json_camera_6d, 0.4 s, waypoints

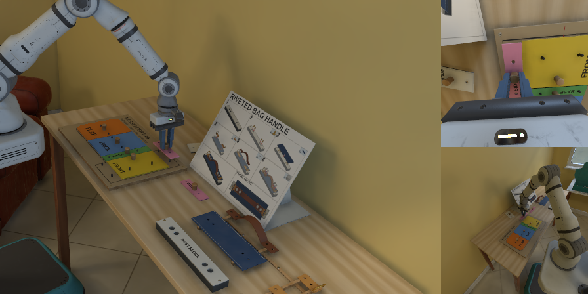R -190 -9 1852, -9 88 47, -82 21 -54, 17. Camera 955, 9 -88 -47
{"arm": {"position": [-0.190, -0.009, 1.852], "rotation": [0.569, 0.433, -0.699, -0.818, 0.208, -0.537], "gripper": 0.017}}

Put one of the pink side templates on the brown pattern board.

{"arm": {"position": [-0.191, -0.004, 1.854], "rotation": [0.572, 0.432, -0.698, -0.816, 0.209, -0.539], "gripper": 0.000}}
